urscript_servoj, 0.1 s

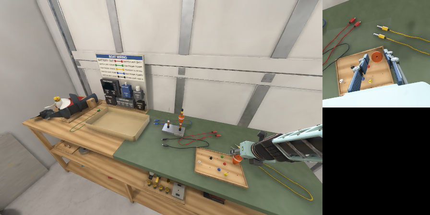R joints -8 13 -4 127 39 12 -49, 532 63 91, 50 15 -86, 29 -96 0, 54. Torso joints 277. Camera -8 189 616, 68 51 -53, 60 -80 0
servoj([-0.1321, 0.2193, -0.0783, 2.2202, 0.6752, 0.2164, -0.8627])
rq_move(155)
set_torso([0.277])

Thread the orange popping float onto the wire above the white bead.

servoj([-0.0577, 0.2481, 0.0008, 2.2339, 0.7529, 0.1740, -0.9500])
